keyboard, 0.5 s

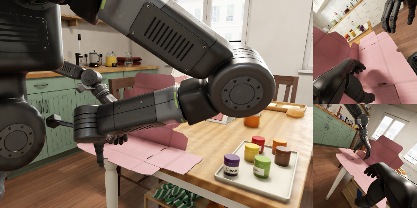R -143 290 626, -5 92 38, 17 -37 91, 76, tips 15 2 124, 21 92 126, 4 92 125, -13 93 121, -28 95 107. L -164 300 866, 0 100 0, -95 0 31, 76, tips 15 -1 124, 21 -92 126, 4 -93 126, -12 -93 122, -27 -93 108. Base. Camera 353, 0 22 97, 100 -1 0

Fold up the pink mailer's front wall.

R> d24 f33 w26 i15 q8 l6 L> d37 f26 s7 e16 x1
